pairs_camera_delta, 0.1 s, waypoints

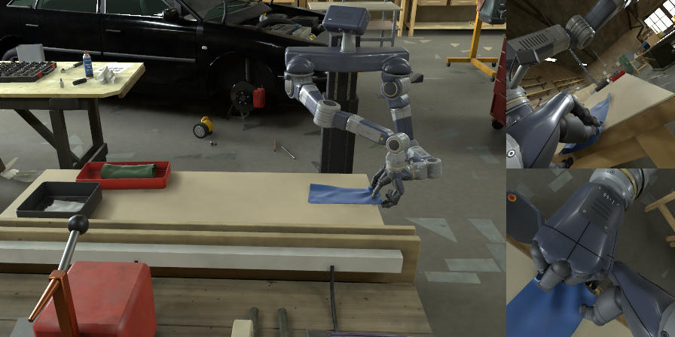R 480 119 1889, -63 72 28, 77 59 23, 36, tips 15 22 124, 24 72 125, 7 72 125, -10 40 66, -22 39 59. L 480 69 1967, -69 69 23, 72 59 37, 0, tips 14 -40 125, 24 -47 124, 7 -49 127, -10 -43 56, -22 -42 50. Base. Camera 1744, -1 -90 -43

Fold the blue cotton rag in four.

R: position x=-7 y=-1 z=+1 rotation rx=+0.1 ry=-0.5 rz=+1.1 grip=-1 thumb thumb_x=+0 thumb_y=+0 thumb_z=+0 index index_x=+0 index_y=+0 index_z=+0 middle middle_x=+0 middle_y=+0 middle_z=+0 ring ring_x=+0 ring_y=+0 ring_z=+0 little little_x=+0 little_y=+0 little_z=+0 | L: position x=-1 y=+1 z=+0 thumb thumb_x=+3 thumb_y=-16 thumb_z=-5 index index_x=-3 index_y=+5 index_z=-2 middle middle_x=-1 middle_y=+9 middle_z=-5 ring ring_x=+0 ring_y=+1 ring_z=+0 little little_x=+1 little_y=+0 little_z=+0 | base forward=+0 left=+0 turn_left=+0.0
